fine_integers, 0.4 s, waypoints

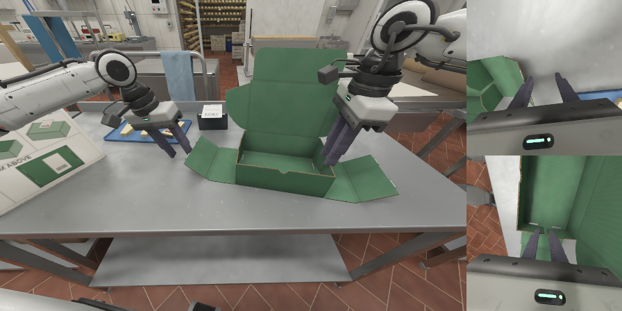R 499 -157 902, 3 1 -100, 100 6 3, 26. L 483 263 848, 18 -21 -96, 2 98 -21, 58. Base. Head 13 41. Camera 150 19 1169, 73 16 -66, 22 -98 0
49885,-15744,90245,21422,22739,362,2594,48301,26300,84810,-61,29437,-3197,5843,0,0,0,2194,7207

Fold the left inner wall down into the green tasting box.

49680,-15861,88729,21460,22809,224,2636,48413,21202,85810,-721,29042,-6655,5843,-3,0,5,2188,7206
